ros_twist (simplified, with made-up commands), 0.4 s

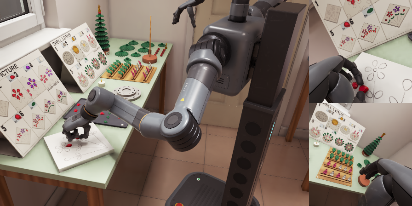R 418 -299 1096, 0 1 -100, 100 0 0, 96, tips 17 -13 122, 29 106 123, 6 107 125, -18 107 121. L 448 477 795, 5 -6 -100, -74 -67 0, 5, tips 17 -30 108, 25 -58 109, 6 -45 65, -13 -42 57. Camera -252 1021 1455, 46 -73 -50, -83 -55 3

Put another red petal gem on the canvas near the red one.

right_twist: {linear: {x: 0.000, y: 0.000, z: 0.000}, angular: {x: 0.00, y: 0.00, z: 0.00}}
right_gripper: {position: 0.096}
right_thumb: {thumb_x: 0.000, thumb_y: 0.000, thumb_z: 0.000}
right_index: {index_x: 0.000, index_y: 0.000, index_z: 0.000}
right_middle: {middle_x: 0.000, middle_y: 0.000, middle_z: 0.000}
right_ring: {ring_x: 0.000, ring_y: 0.000, ring_z: 0.000}
left_twist: {linear: {x: 0.025, y: 0.168, z: 0.001}, angular: {x: 0.00, y: 0.01, z: -0.04}}
left_gripper: {position: 0.000}
left_thumb: {thumb_x: 0.000, thumb_y: 0.000, thumb_z: 0.000}
left_index: {index_x: 0.000, index_y: 0.000, index_z: 0.000}
left_middle: {middle_x: 0.000, middle_y: 0.000, middle_z: 0.000}
left_ring: {ring_x: 0.000, ring_y: 0.000, ring_z: 0.000}
